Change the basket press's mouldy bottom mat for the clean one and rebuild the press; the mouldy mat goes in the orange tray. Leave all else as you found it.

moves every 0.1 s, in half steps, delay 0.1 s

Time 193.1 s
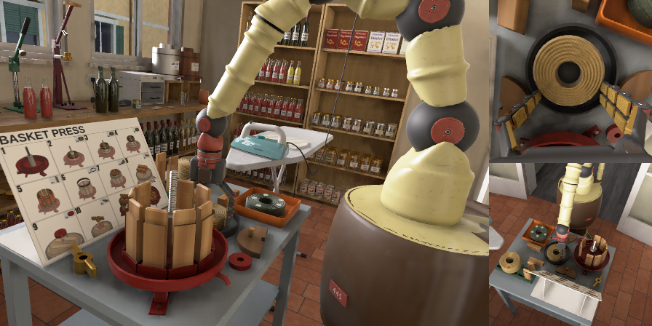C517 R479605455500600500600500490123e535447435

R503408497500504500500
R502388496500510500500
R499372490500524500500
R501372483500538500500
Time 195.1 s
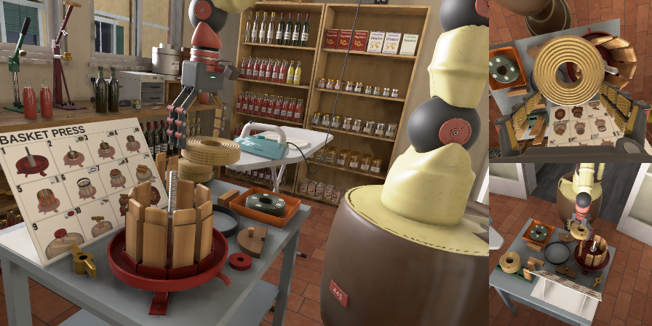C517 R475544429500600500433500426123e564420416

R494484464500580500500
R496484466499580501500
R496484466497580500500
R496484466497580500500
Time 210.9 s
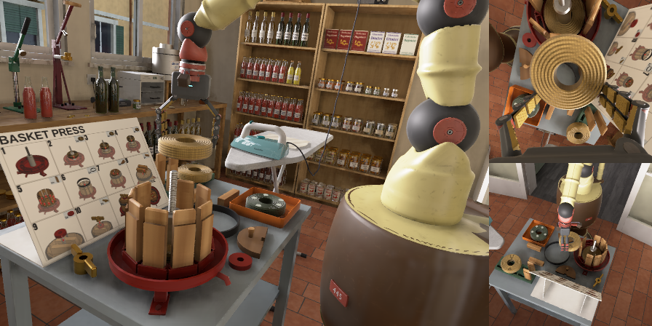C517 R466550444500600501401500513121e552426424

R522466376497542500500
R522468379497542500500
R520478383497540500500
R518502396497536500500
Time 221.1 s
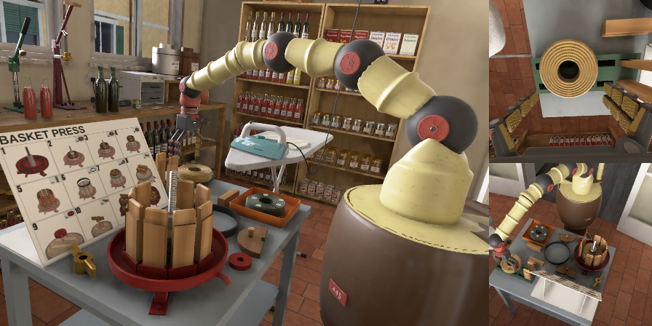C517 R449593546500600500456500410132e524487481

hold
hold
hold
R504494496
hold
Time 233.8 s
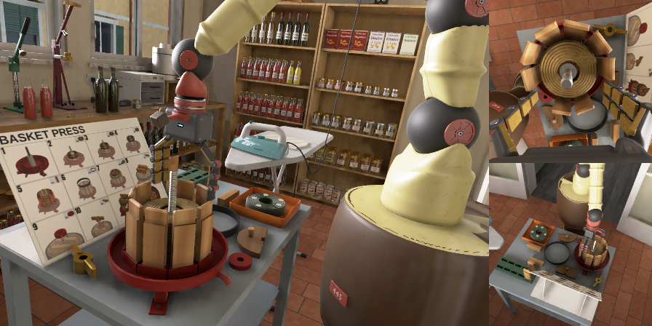C517 R472564412499600500414499551132e553426411

R501462499
hold
hold
hold
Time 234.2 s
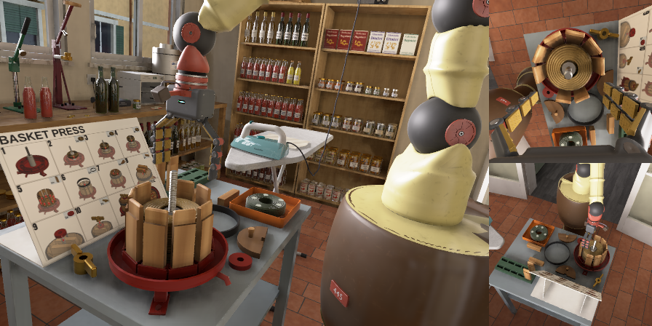C517 R471558412500600500414500551132e555425411

hold
R501480510500492500460
R496464523500480500460
R484462545500458500460
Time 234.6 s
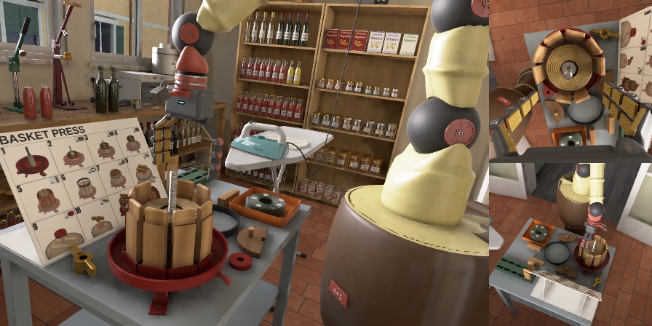C517 R471556413500600500412500548132e556424412

R476476566500440500500
R470492582500426500460
R468502589501422499460
R468506589503420500460
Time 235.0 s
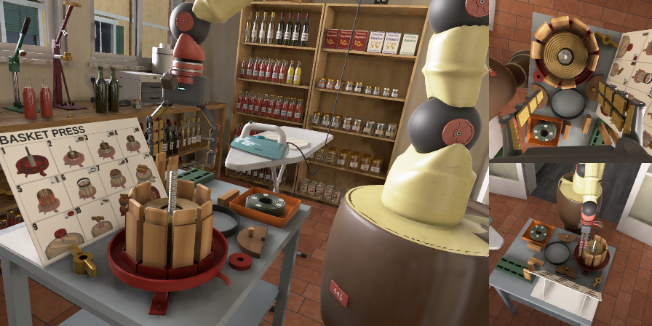C517 R465553429501600499400501499104e552426417

R468506589501418501460
R470506588501418501460
R470506588501418501460
R467506588501418501460
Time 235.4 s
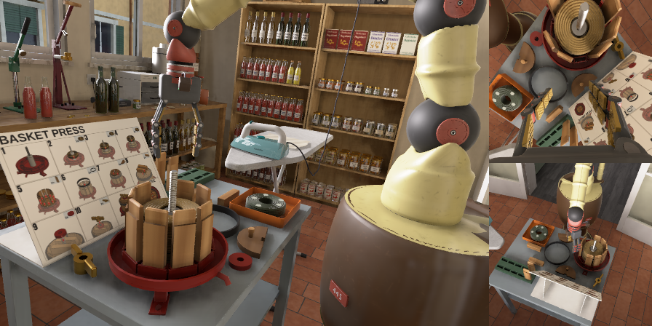C517 R459555445501600499413500451072e545430425

R468508589501418501460
R470508588501418501468
R468506587501416501500
R468506587501416501500
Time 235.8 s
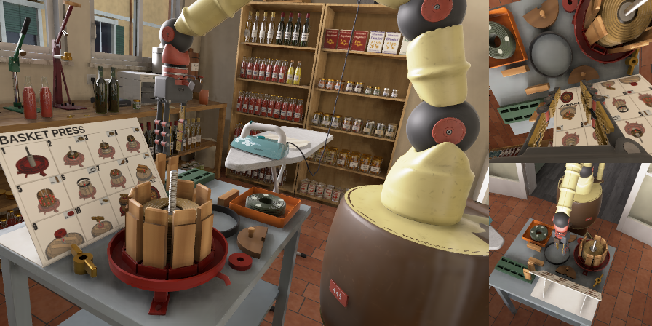C517 R452557463501600499454499411035e537437434

R468506587501418501500
R470508588501418501500
R470508588503418503500
R470506588503418503500
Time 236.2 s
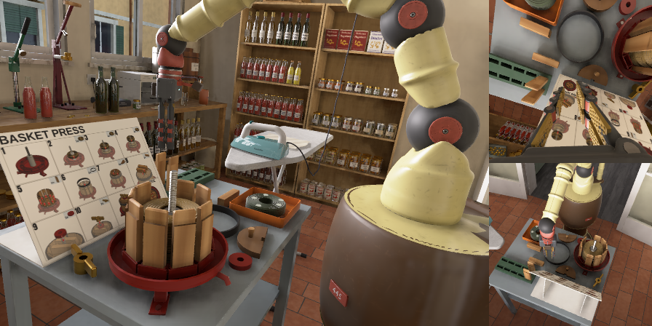C517 R444559481501600499510499401026e530445444

R468506587501418501500
R468508587501416501500
R468514587501418501500
R471522581501422501500
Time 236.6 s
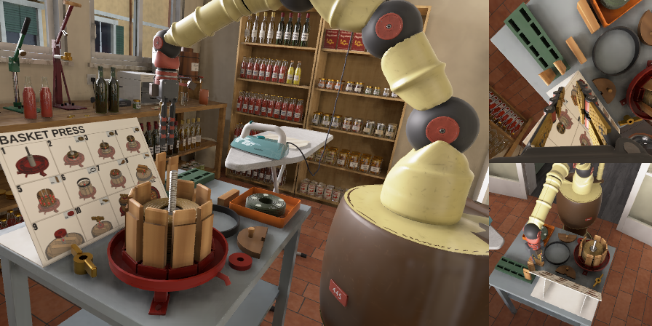C517 R437561499501600499563499423026e523456454

R475530573501432501500
R484534548501454501500
R493532522503476503500
R500518506503490503500
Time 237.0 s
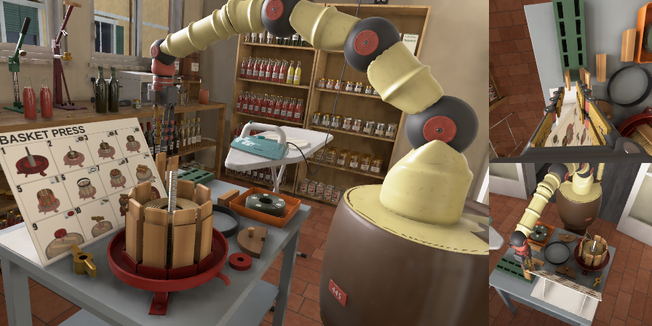C517 R432568512501600499589499454026e519468461

R504506499
hold
hold
hold
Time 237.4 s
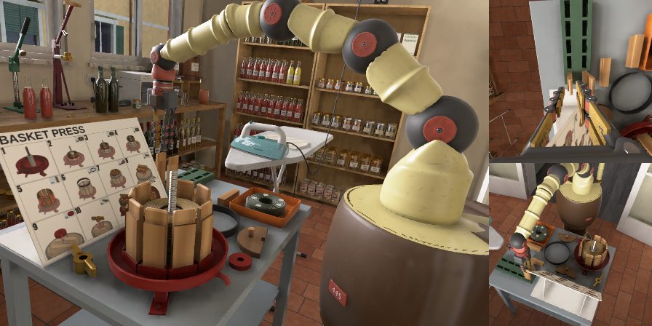C517 R432570513500600500590500457026e519468461

R500518500
R499538499500502500500
R501550499
R500540500
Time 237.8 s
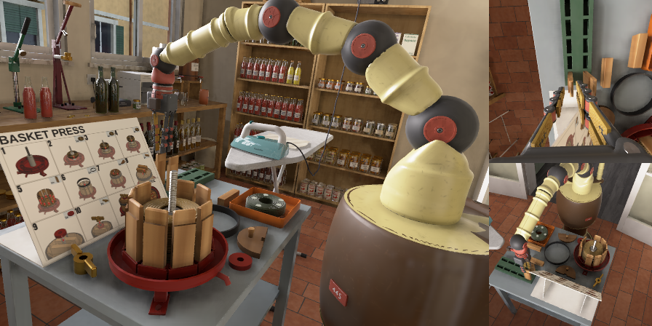C517 R432576513501600500590499456026e517472462

R503522500
hold
hold
hold
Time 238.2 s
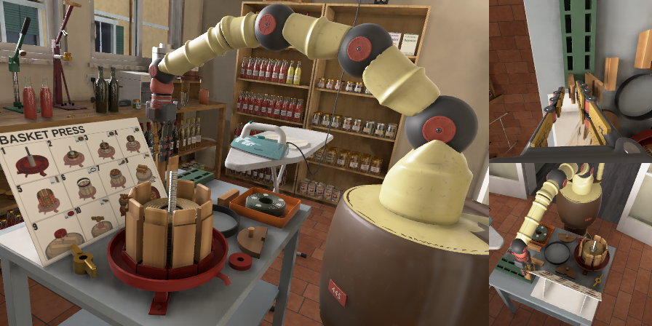C517 R431580513500600500590500456026e517473462

hold
R503498497500500500474
R503496497
hold
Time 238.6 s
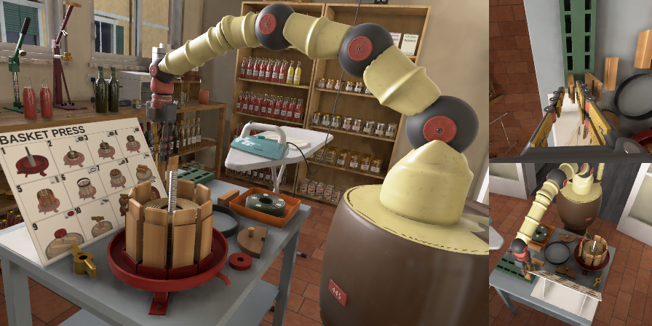C517 R431581513500600500590500456026e516473462

hold
hold
hold
hold
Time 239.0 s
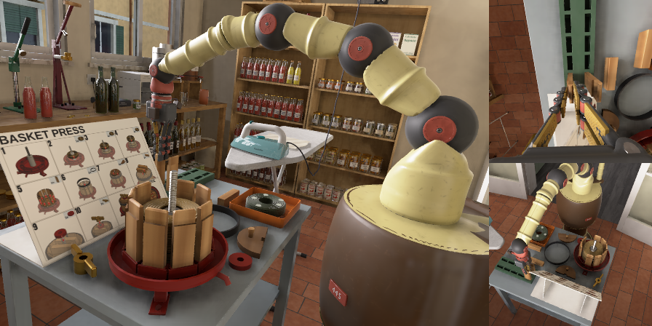C517 R431580513500600500590500456009e516473462

hold
hold
hold
hold
hold
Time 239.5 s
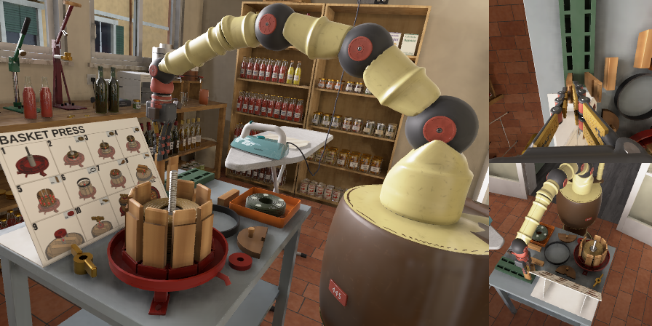C517 R431580513501600500590499456008e516473462

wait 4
R503482497
R503468497
R503450497
R504436499
R506408495500502500500
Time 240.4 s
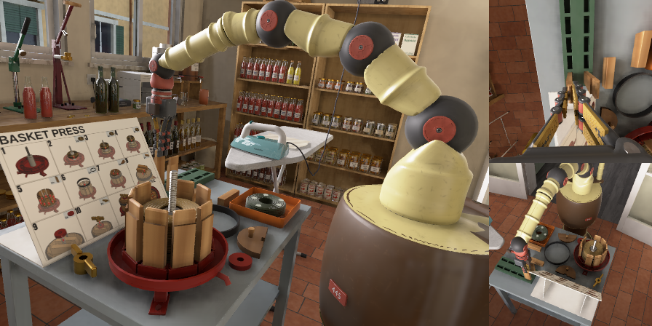C517 R431574513500600500590500456008e518469461

R509384489500508500500
R518372475500516500500
R527374461500526500500
R538382443500538500500
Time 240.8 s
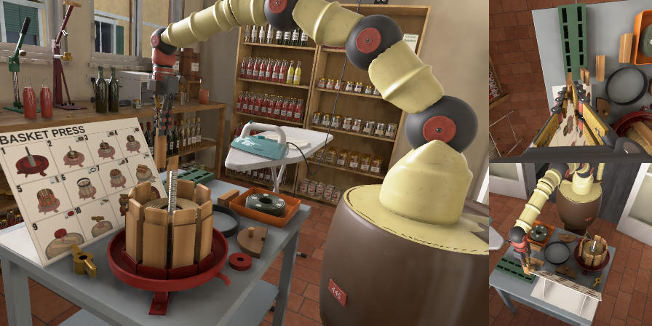C517 R434552510500600500586500449008e524456456

R547394427499548499500
R557414412499558499500
R562432402499566499500
R568450394499572499500
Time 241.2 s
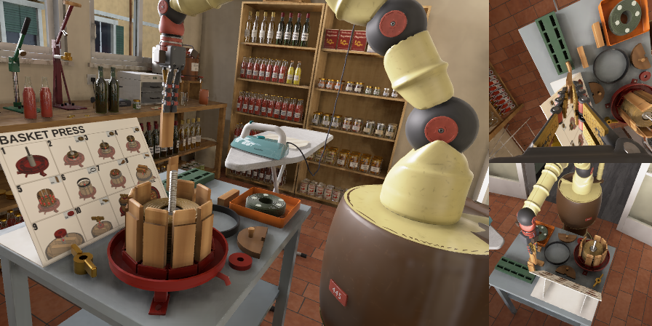C517 R443533495499600501563501423008e537437444

R571464388499576499500
R572478387499578499500
R572486387497580500500
R572496384496580498500
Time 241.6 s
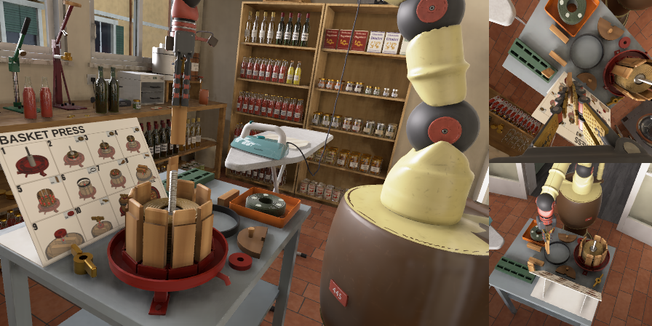C517 R457527473499600501516501401008e552424431

R572502384496578498500
R574510385499578499500
R572514387499578499500
R572518387499578499500
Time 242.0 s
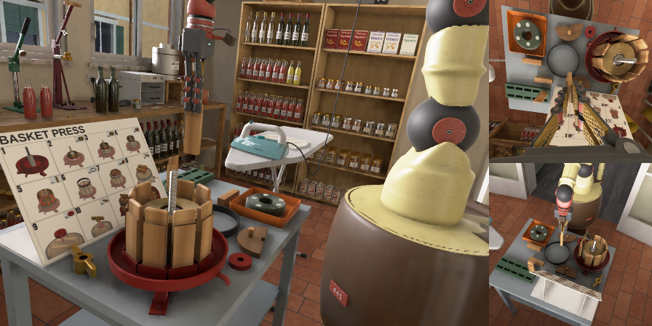C517 R473528447499600501456501410008e566418420

R572522387497578500500
R569530389497576500500
R569540392497574500500
R565556396497570500500
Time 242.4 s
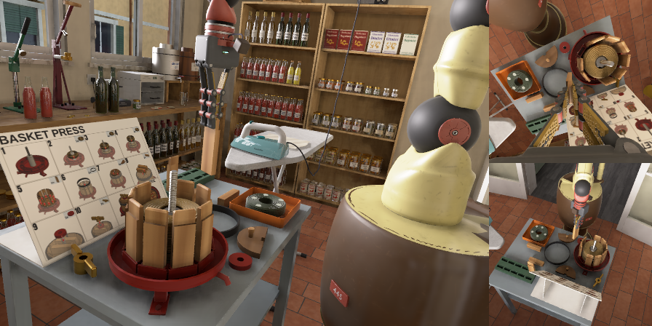C517 R485533428500600501420500440008e578415413

R560570406497564500500
R547588427497552500500
R532596449497536500500
R508586471497520500500
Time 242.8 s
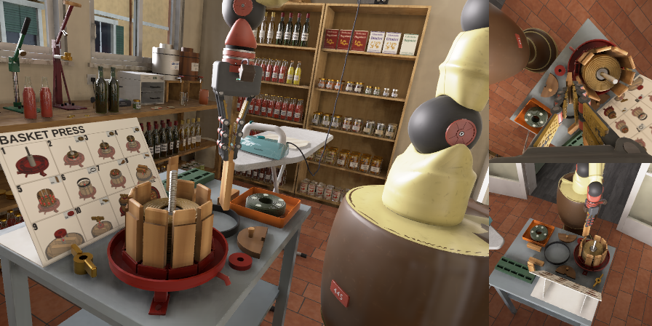C517 R495549411500600501403500477008e578417410

R488562487
R475534496
R475516496
R483504497
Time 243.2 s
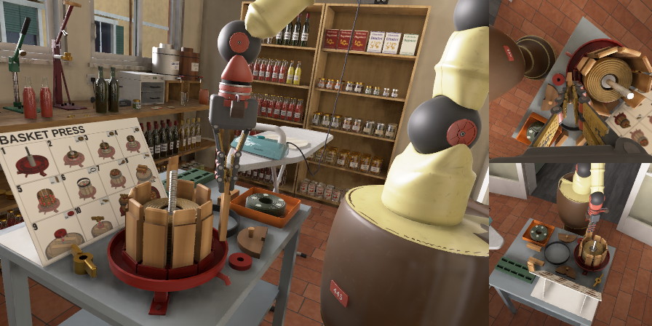C517 R493560408500600500402500483008e569420409

R493500498
R500498500500500500500
hold
hold
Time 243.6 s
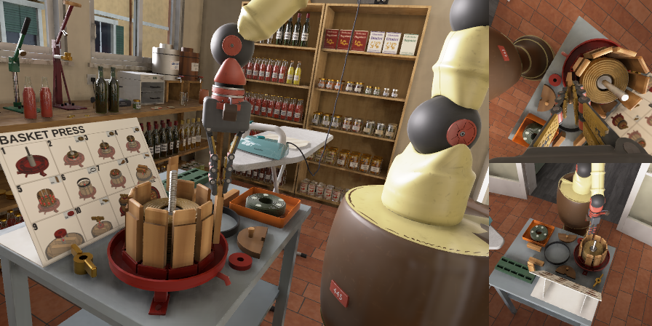C517 R491561407500600500402500483008e568420409

hold
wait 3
R503498503
hold
hold
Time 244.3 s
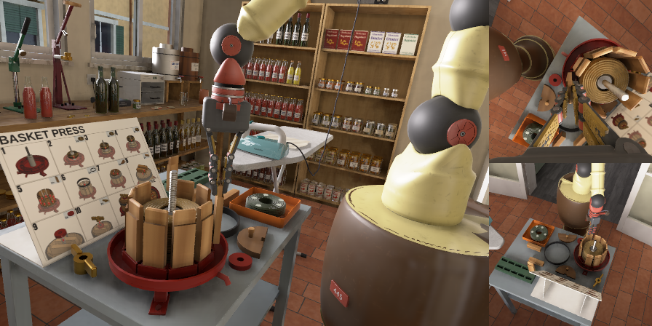C517 R491561407500600500402500483008e568421409

R501498501
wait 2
R500496500
R496496498
R490498498
R489498500
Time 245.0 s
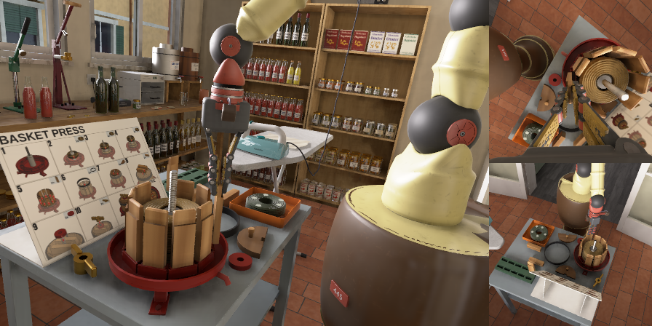C517 R490562407500600500402500483008e567421409

R489498500
R493496498
R496498498
R500500500
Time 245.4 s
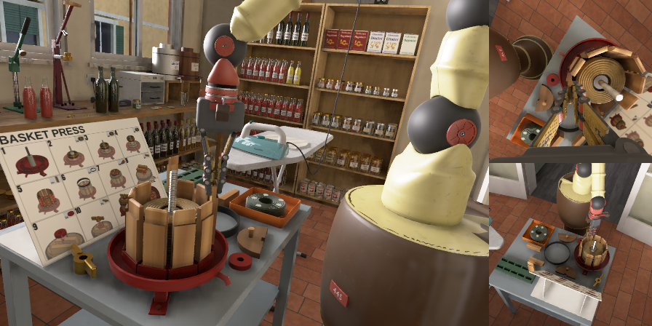C517 R488562407500600500402500483008e565421409

R501504501
R501506501
R501508501
R503508500
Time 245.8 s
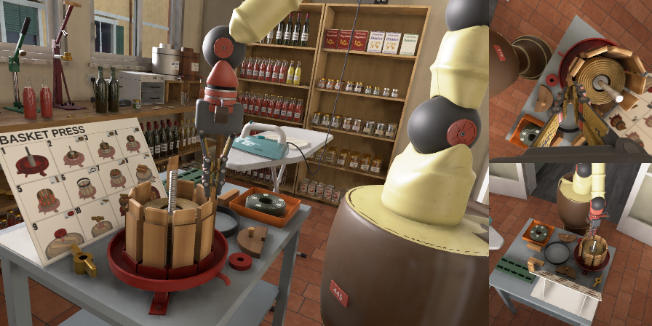C517 R487563407500600500402500483008e564422409

R503508500
R503508500
R501508501
R501508501
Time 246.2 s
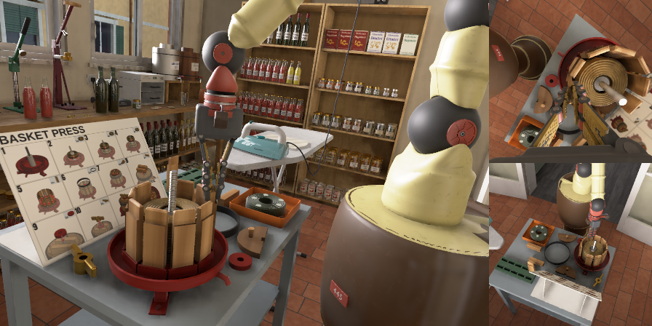C517 R487566407500600500402500483008e562423409

R501508501
R503508500
R503508500
R503510500
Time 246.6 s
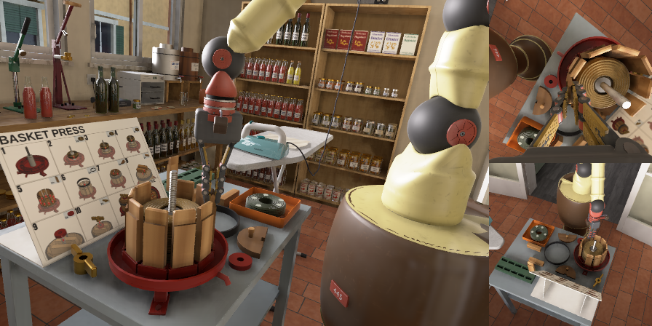C517 R487568407500600500402500483008e561424409

R501510501
R501506501
R503496500
hold
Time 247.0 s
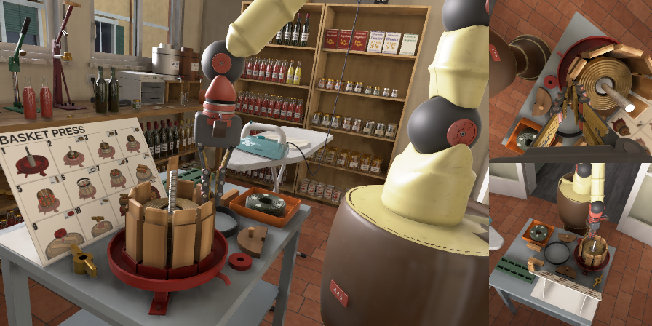C517 R487569407500600500402500483008e560424409

hold
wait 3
R501498501500500500518
hold
hold
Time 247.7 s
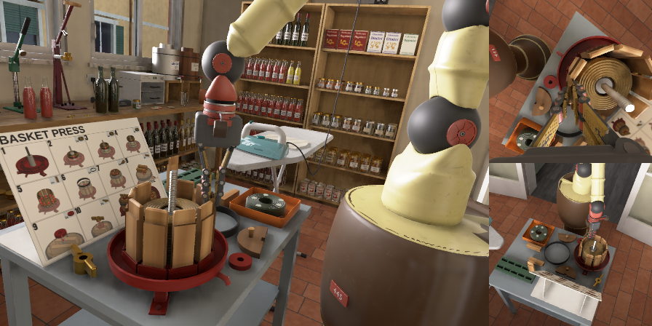C517 R487569407500600500402500483008e560424409

hold
hold
hold
R503496500
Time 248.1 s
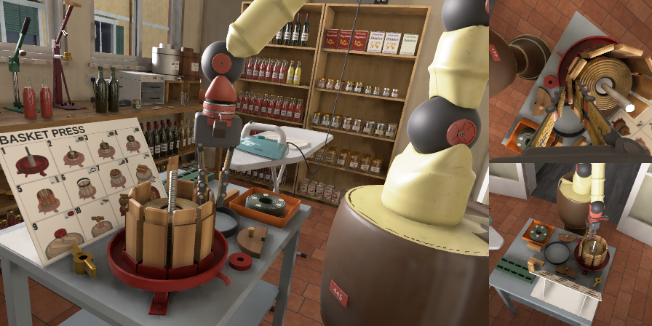C517 R487569407500600500402500483026e560424409

hold
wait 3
R503492500
R503486500
R501476501
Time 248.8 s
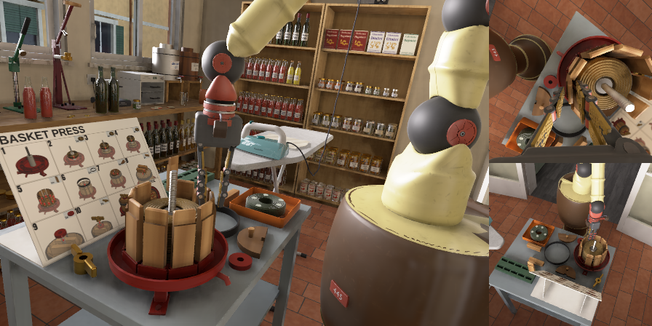C517 R487568407500600500402500483026e561424409

R501466501
R503452500
R498442507500496500500
R487440536500476500500
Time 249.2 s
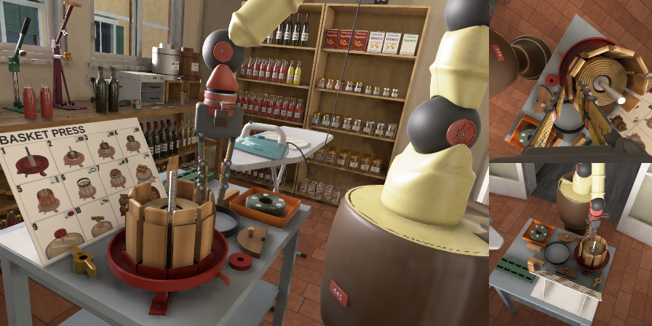C517 R487561407500600500402500482026e566421409

R473446568500452500500
R461468593500434500500
R456490606501426499500
R455506613501420499500
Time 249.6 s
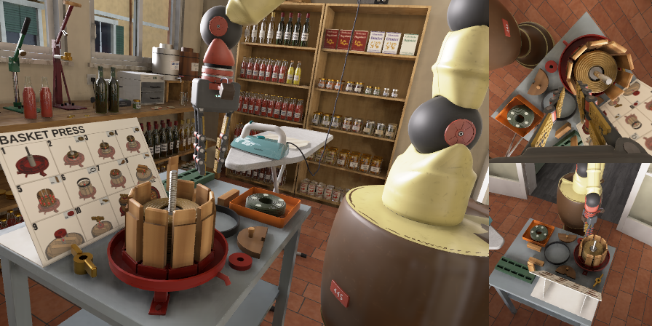C517 R481553421500600499414499450026e564421415

R453510614501418499500
R455512616501416501500
R455512616501416501500
R455512616503416503500
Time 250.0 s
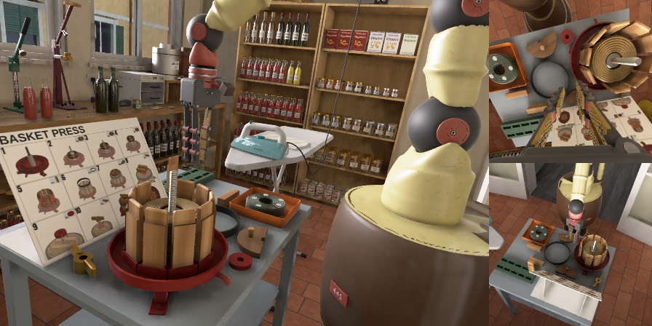C517 R470556447500600498462499408026e553426424

R453512614504416502500
R453512614504416502500
R453510614503416500500
R455510613501416501500
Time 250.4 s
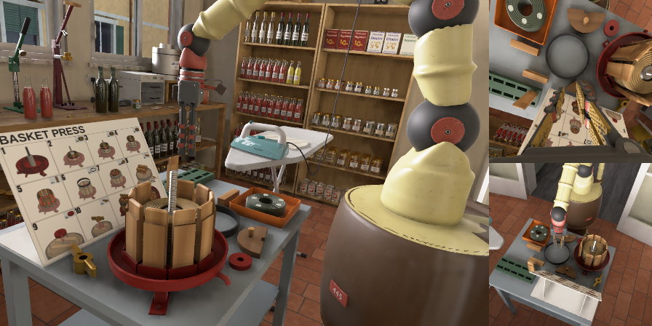C517 R461558467500600499512499401026e543434436

R453512614501418501500
R455514613503418503500
R455518610503418503500
R458526602503424503500
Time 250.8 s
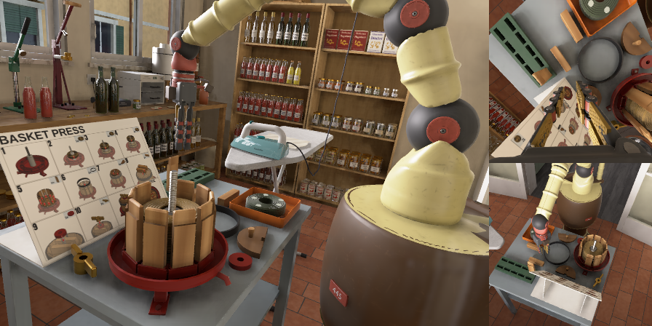C517 R451561491501600499564499424026e533445449

R464534588501436501500
R478538556501458501500
R489532526503478503500
R497518506
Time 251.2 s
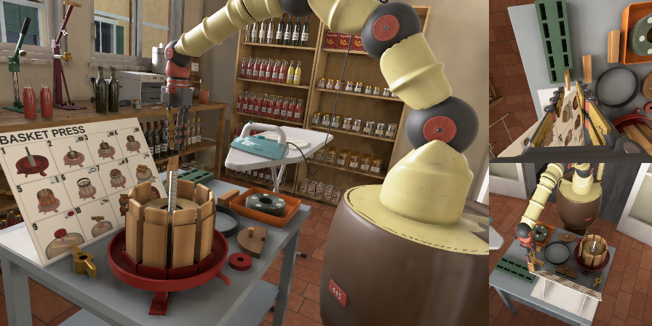C517 R445569506501600498589499454026e527456457

R501504499503496500500
hold
hold
hold
